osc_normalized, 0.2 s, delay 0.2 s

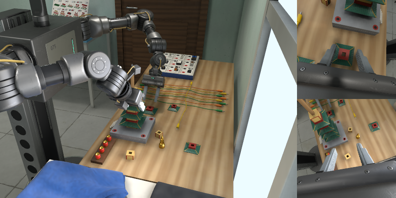R 525 -182 263, 10 63 -77, 99 -16 0, 52. L 473 189 72, -1 -63 -77, -100 2 0, 52. Base. Camera 803 -933 762, -25 82 -51, 96 29 1

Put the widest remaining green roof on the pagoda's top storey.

[0.000, 0.000, 0.000, 0.000, 0.000, 0.000, 0.06, 0.007, 0.001, -0.136, 0.000, 0.000, 0.000, 0.06, 0.000, 0.000, 0.000]
